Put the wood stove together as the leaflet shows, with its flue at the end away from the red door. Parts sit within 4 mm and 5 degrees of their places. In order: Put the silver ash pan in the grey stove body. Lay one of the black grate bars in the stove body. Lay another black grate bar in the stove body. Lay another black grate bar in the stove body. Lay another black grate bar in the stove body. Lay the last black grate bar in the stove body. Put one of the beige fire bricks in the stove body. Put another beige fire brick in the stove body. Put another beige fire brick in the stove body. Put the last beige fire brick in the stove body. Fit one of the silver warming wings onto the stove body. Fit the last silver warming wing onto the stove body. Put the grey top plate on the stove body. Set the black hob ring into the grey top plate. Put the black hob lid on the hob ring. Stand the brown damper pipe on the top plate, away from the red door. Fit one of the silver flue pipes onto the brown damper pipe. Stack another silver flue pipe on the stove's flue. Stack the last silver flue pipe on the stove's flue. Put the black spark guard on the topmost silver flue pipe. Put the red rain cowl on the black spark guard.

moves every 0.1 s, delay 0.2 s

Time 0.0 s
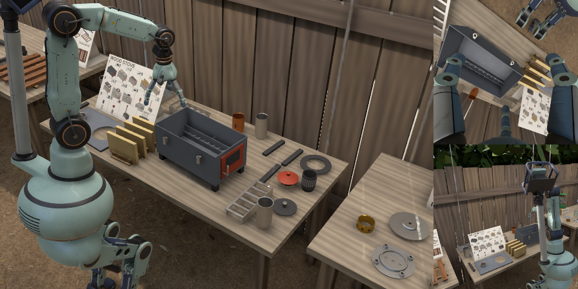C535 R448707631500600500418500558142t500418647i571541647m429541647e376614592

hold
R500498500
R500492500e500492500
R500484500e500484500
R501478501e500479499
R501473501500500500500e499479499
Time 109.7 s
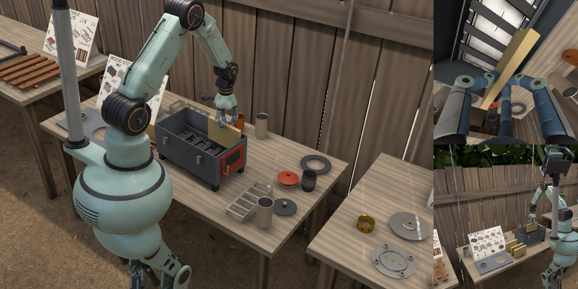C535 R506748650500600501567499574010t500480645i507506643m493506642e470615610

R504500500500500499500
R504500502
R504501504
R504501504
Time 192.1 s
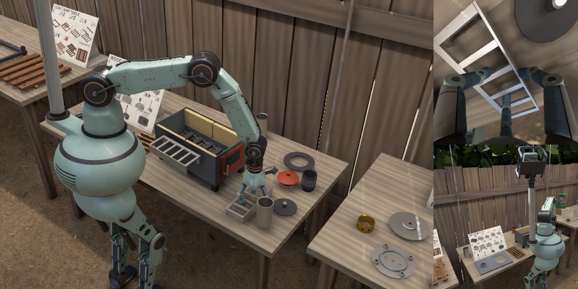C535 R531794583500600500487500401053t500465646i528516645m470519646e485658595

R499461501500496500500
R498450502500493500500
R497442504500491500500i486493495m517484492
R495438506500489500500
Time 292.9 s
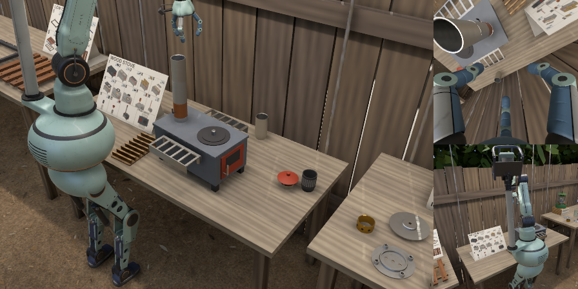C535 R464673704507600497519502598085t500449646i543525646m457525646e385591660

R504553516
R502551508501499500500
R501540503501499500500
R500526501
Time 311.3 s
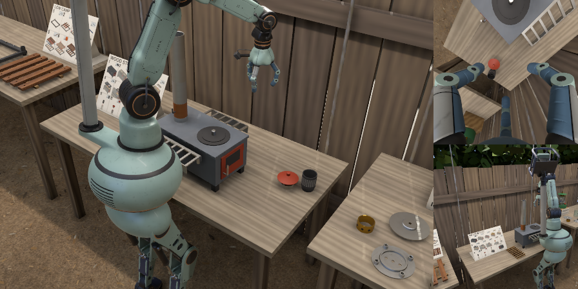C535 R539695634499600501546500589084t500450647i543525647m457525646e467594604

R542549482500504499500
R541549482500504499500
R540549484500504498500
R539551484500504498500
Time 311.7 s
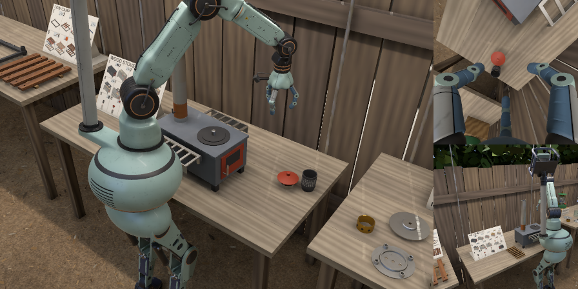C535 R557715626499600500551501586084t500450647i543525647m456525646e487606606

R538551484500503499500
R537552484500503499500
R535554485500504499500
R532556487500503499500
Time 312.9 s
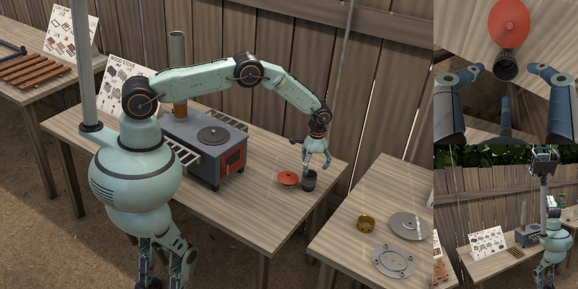C535 R592775610499600500560500580084t500450647i543525647m457525646e522662601

R499508501500501499500t500505500i496498500m504497500
R499516500
R499521500t500505499i496498499m504497500
R500521500t500505499i496497499m504498500
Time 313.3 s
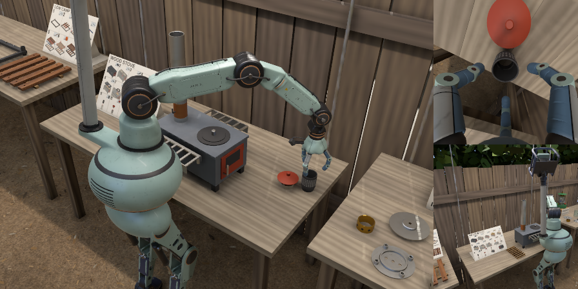C535 R592776610500600500561499580083t500451647i543525647m457525646e522662602

R500520500t500505500i496497500m504498500
R500517500t500505500i496498500m504498500
R500509500t500505500i496498500m504498500
R499503500t500505500i496498500m504498500
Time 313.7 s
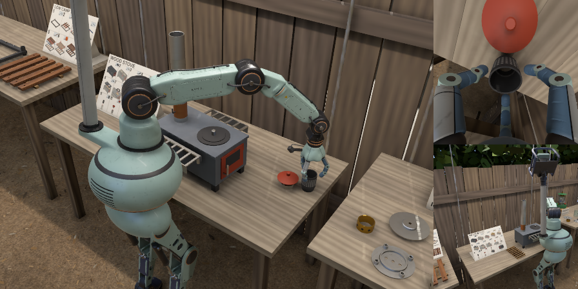C535 R592785610500600500561500579070t500458646i538522646m462522647e523669602

Rt500505500i496498500m504498500
Rt500505500i496498500m504498500
Rt500505500i496498500m504498500
Rt500504499i495497499m506497499
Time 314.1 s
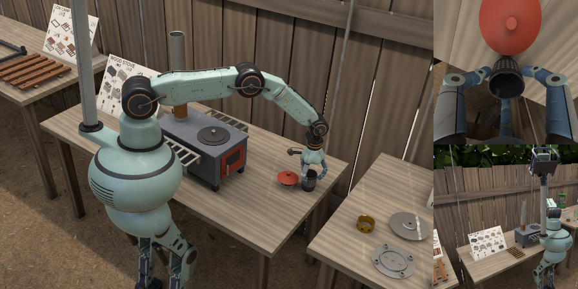C535 R592787610501600500561499579059t500464647i533519646m466519647e523671602

Rt500513495i483490494m517490494
Rt500522492i473484488m528484488
Rt500524491i470483486m530482486
Rt500523491
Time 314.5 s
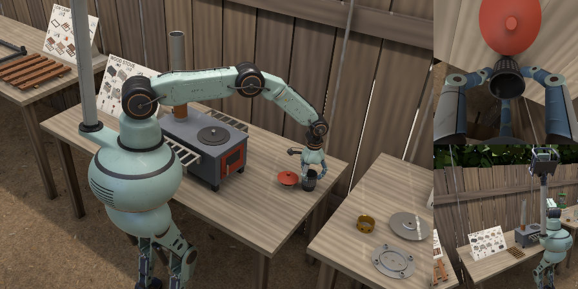C535 R592787610501600500561499579055t500467646i531518646m469519646e523671602

R500498500
R500487500
R500473500
R500461500
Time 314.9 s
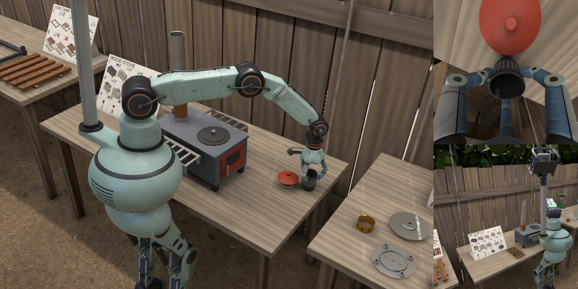C535 R592787610501600500561499579054t500467646i531518646m469518646e523671602

R498453501
R492446503500500501500
R485442506
R477441510
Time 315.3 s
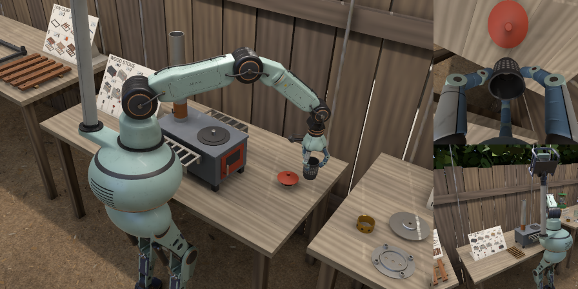C535 R591769611501600500561499579054t500467646i531518646m469518646e521658602

R472444512500501501500
R469444514
R467446515
R465447516
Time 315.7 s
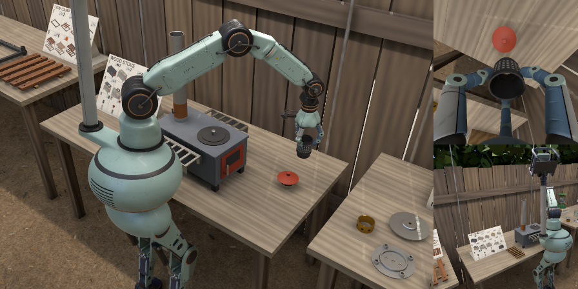C535 R581744615501600501562499579054t500467646i531518646m469518646e511634603

R464448516500501500500
R463450516
R462450517500501501500
R462451517
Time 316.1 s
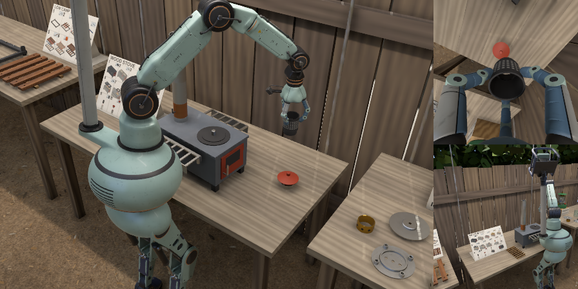C535 R566721622502600501562498578054t500467646i531518646m469518646e495614605

R462452518500501501500
R461452518
R461453517500501501500
R459452518
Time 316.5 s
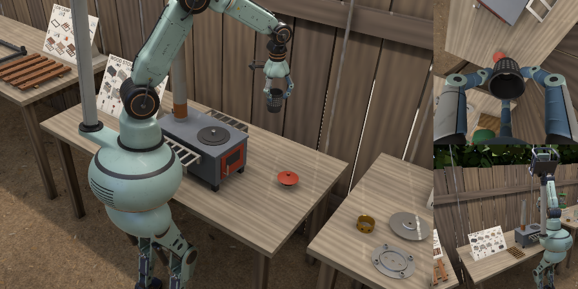C535 R550699629502600501563499577054t500467646i531518646m469518646e476599604

R459452519
R460453519500501501500
R460454518
R458454519500501501500
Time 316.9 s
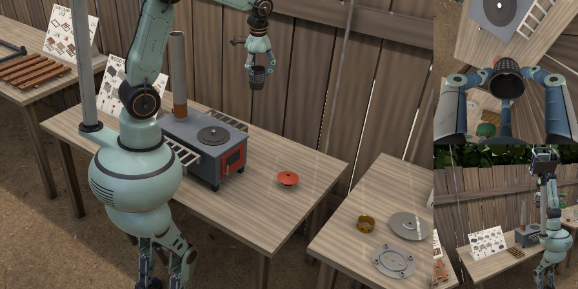C535 R532679637502600500564499577054t500467646i531518646m469518646e458590601

R458455519500501501500
R457455520500501501500
R456455520
R456458520500501501500
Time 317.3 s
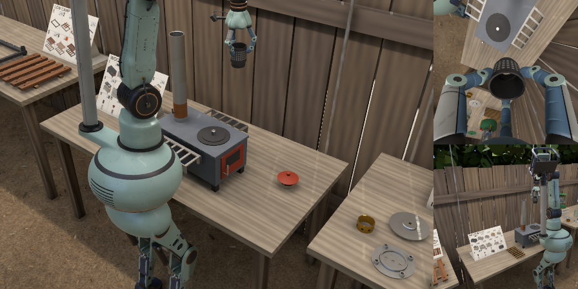C535 R514659644502600500565499576054t500467646i531518646m469518646e443586595

R455459521
R453461522500501501500
R451464523
R448472524501501501500
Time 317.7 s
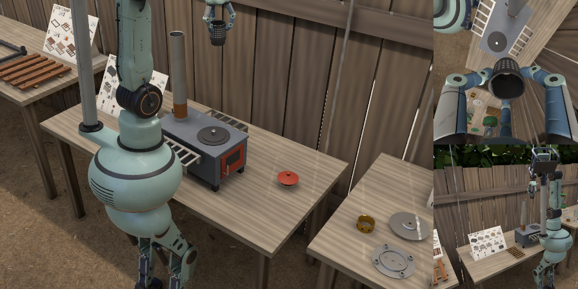C535 R497643652502600500566499575054t500467646i531518646m469518646e435585589

R446482525
R444494526500501501500
R447504525
R462513519
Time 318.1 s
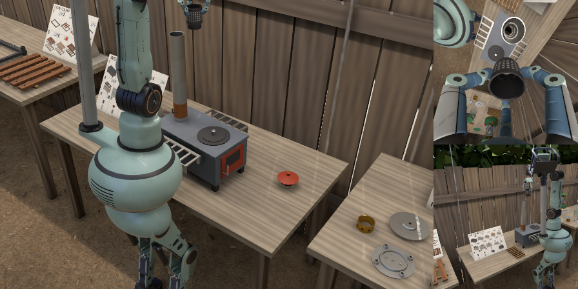C535 R472631663502600500567499574054t500467646i531518646m469518646e433585586

R478516511
R490511505
R497503502501500501500
hold
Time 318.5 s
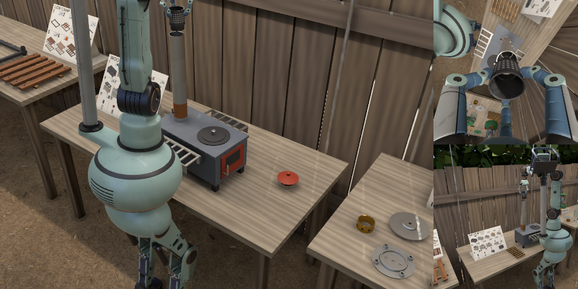C535 R457636669502600499568500574054t500467646i531518646m469518646e435585586

hold
R500500500
R500502500
R499504501
R499505501
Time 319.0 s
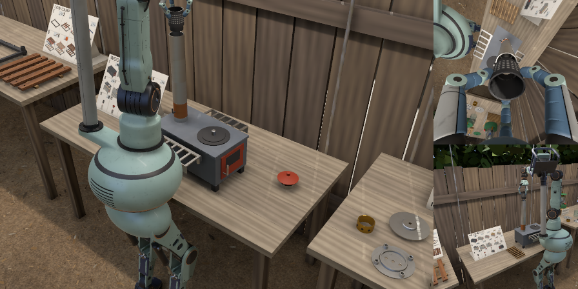C535 R457636670501600500568500573054t500467646i531518646m469518646e435585586

R499505501
R499505501
R500506500
R500506500
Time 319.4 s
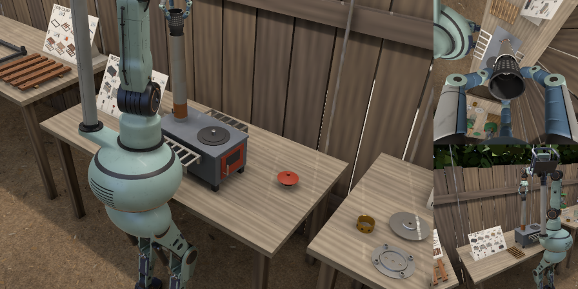C535 R457638670501600500568500573054t500467646i531518646m469518646e435585586

R500505500
R500505500
R500505500
R500505500
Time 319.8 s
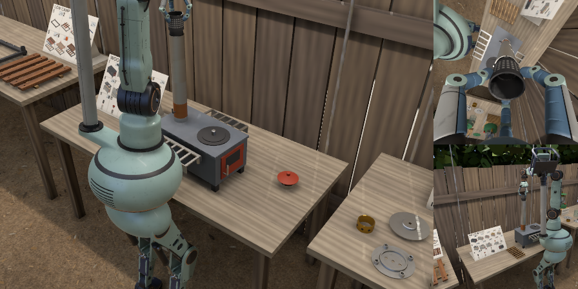C535 R456641670501600500568500573054t500467646i531518646m469518646e435585585

R500505500
R500505500
R500505500
R500505500
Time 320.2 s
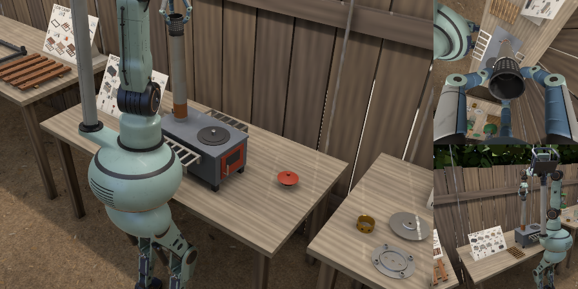C535 R456643670501600500568500573054t500467646i531518646m469518646e435585585

R500505500
hold
hold
hold
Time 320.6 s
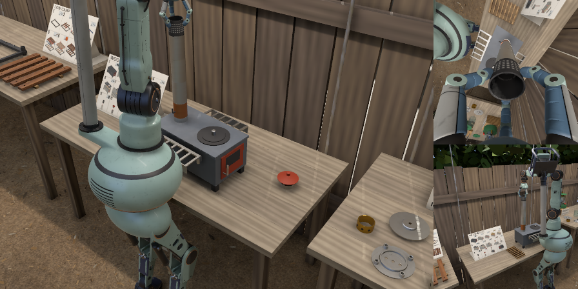C535 R456646670501600500568500573054t500467646i531518646m469518646e435585585

Rt500512497i484491495m516491495
Rt500500499i499500500m501500500
Rt500498500i502501500m498501500
Rt500496500i503502500m497502500
Rt500489500i508505500m492505500
Rt500489500i509505500m492505500
Ri505503500m495502500
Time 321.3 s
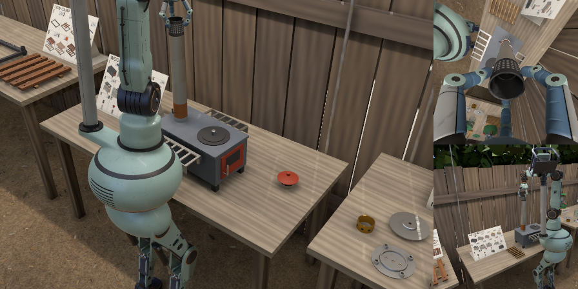C535 R456646670501600500568499573059t500464646i533520646m467520647e435585585

Rt500498500i501500500
R500494500
R500483500
R500475500500501500500
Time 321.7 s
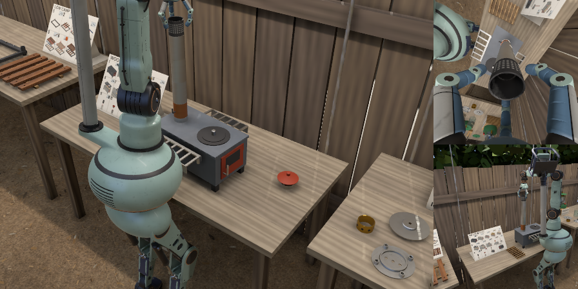C535 R456646670501600500568500573077t500454646i540524646m460523647e435585585

R500475500
R500482500
R500492500
hold
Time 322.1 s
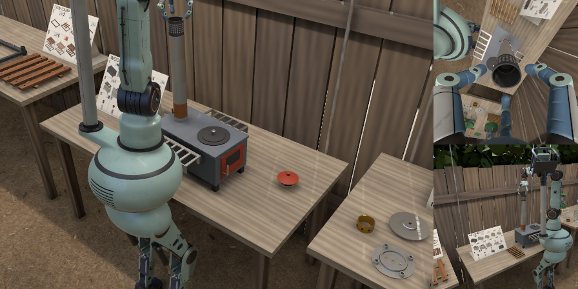C535 R456637670501600500568499573076t500454646i540523646m460523647e435585586

hold
R509491496t500488500i510506500m490506500
R520482491500499500500t500480500i517510500m483510500
R536484482
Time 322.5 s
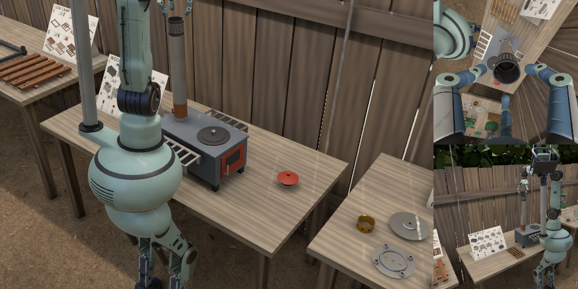C535 R456635670501600500568500573076t500454646i540523646m460523647e435585586

R549493476
R555507474500499500500t500497500
R555521474
R550533476499499499500
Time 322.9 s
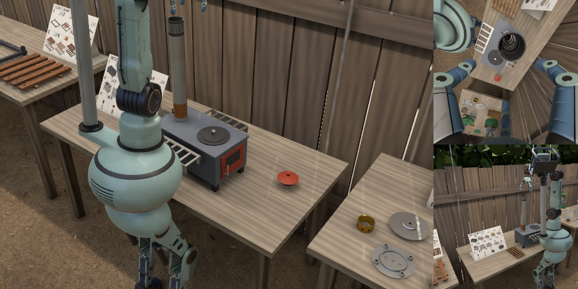C535 R471629663500600500568500574113t500435646i556532647m444532647e434585586

R546541477
R543546479499499499500
R542550480499498499500
R540551482
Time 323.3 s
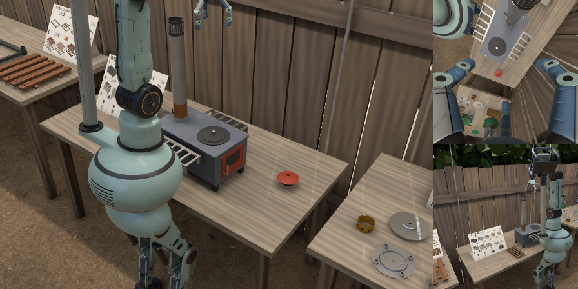C535 R493641653500600500567500575115t500434646i556533646m443533647e434585588

R538551483500499499500
R536553482500499499500
R536555482500499499500
R535554484500499499500
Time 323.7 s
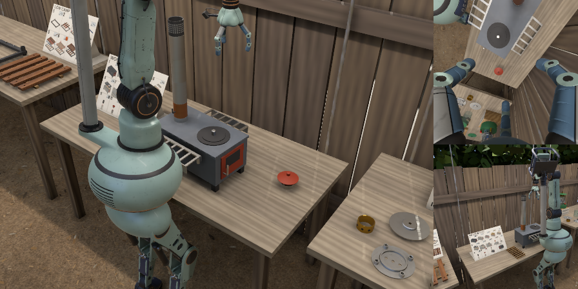C535 R510663644500600500565500576115t500434646i556533646m443533647e440586594

R534555484500499499500
R534555484
R534555484499499499500
R533556485499498499500
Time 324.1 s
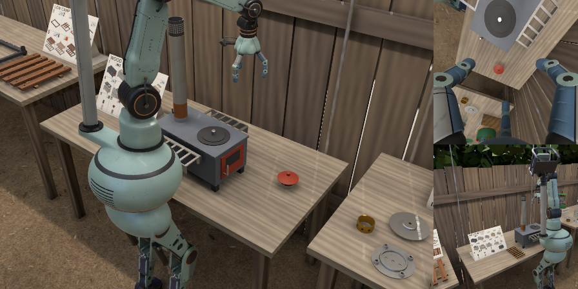C535 R526686637500600500564500577115t500434646i556533646m443533647e454589600

R533557485
R533558485500499499500
R531557485
R531557486500499499500
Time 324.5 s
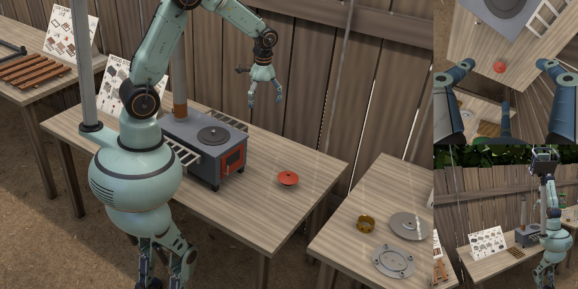C535 R541710630500600500562501578115t500434646i556533646m443533647e473598605

R530558486
R529559486500499500500
R528560487
R527560488500499499500
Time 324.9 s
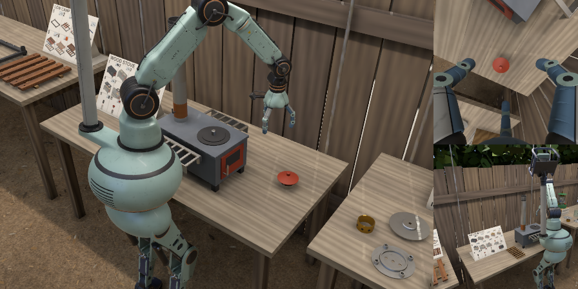C535 R553732624500600500562501579115t500434646i556533646m443533647e493612608

R524561489
R521562490
R517559493
R511548496500499499500
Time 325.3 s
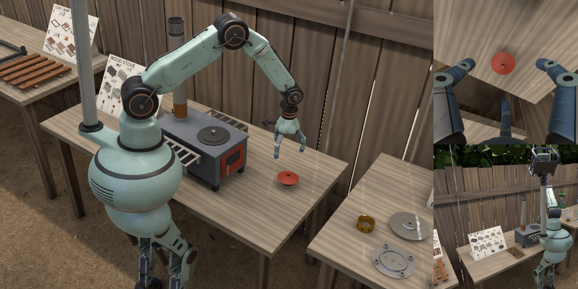C535 R566761617499600499561501580115t500434646i556533646m443533647e509633607

R505534498
R501518500
hold
hold
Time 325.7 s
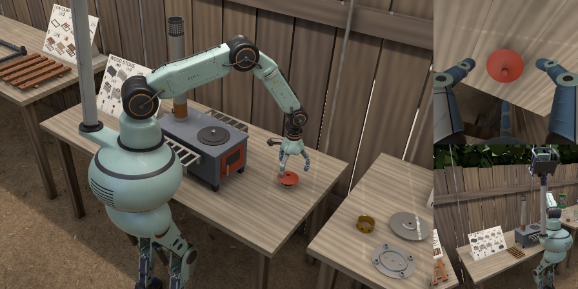C535 R571781615499600499560501580115t500434646i556533646m443533647e517650607

hold
R499508500501501500500
R498517499
R498522499
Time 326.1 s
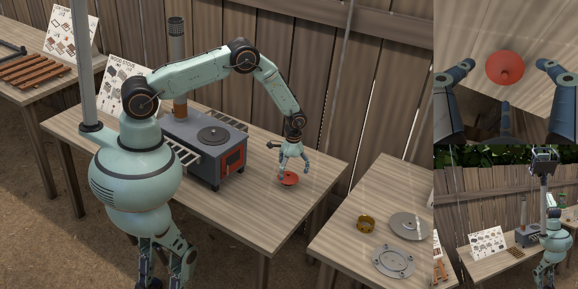C535 R571783615500600499560501580115t500434646i556533646m443533647e518651607

R499523500
R500521500
R500517500
R500509500
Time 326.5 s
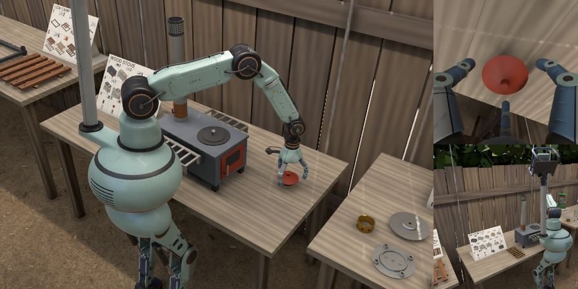C535 R570791615500600500561500580115t500434646i556533646m443533647e519658607

R500503500
hold
hold
Rt500509500i494497500m505497500
Rt500515500i489494500m510494500
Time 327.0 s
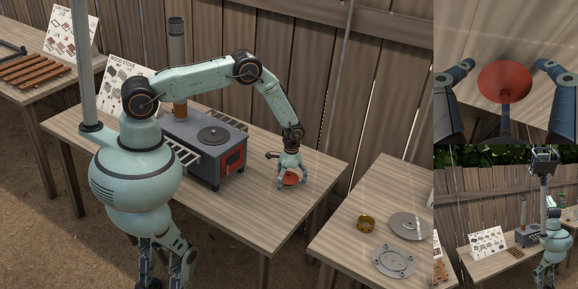C535 R570796615500600500561500580115t500434646i556533646m443533647e520662607

Ri489494500m510494500
Rt500506500i489493500m510494500
Rt500502500i489494500m510494500
Rt500502500i490494500m510494500
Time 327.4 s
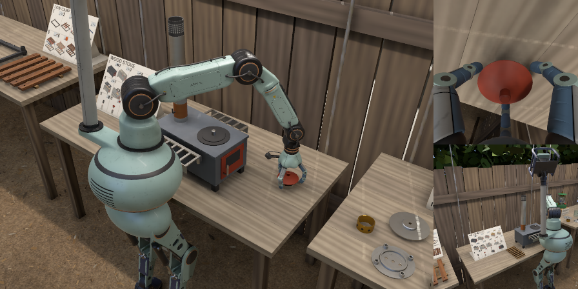C535 R570796615500600500561500580091t500448646i546527646m452527647e520662607

Rt500505500i490494500m510494500
Rt500511500i490494500m511494500
Rt500501500i499500500m501500500
Rt500505499i494496498m507496498
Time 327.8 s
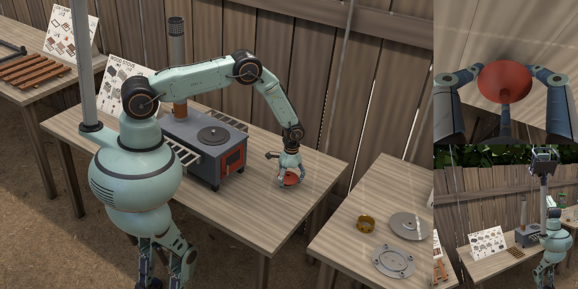C535 R570796615500600500561500580072t500451647i535520647m463521647e520662607

Rt500510498i486491495m513492495
Rt500516497i481488493m519489494
Ri483490494m516491495
hold
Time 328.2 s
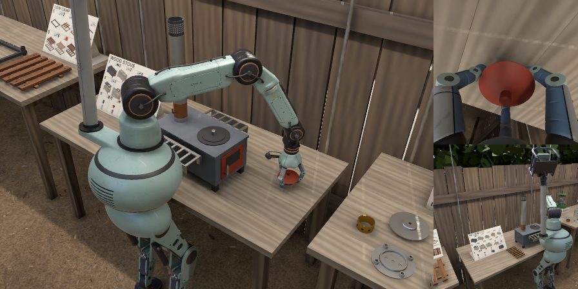C535 R570796615500600500561500580063t500455646i531518645m468518645e520662607

Rt500513498
Ri484490495
hold
R500498500
R499487500
R498473501
R494456503
